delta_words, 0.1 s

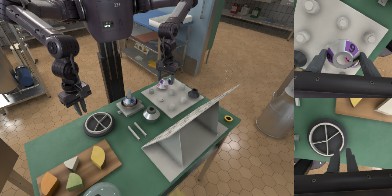R -283 499 476, 0 100 -1, -63 0 -78, 13. L 109 546 767, 1 100 0, -86 1 51, 71. Base. Camera 1505, 0 67 75, 100 0 0

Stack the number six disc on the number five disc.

R up 1 tipaway 0 L left 54 up 17 near 26 cw 5 close 13 B500500500
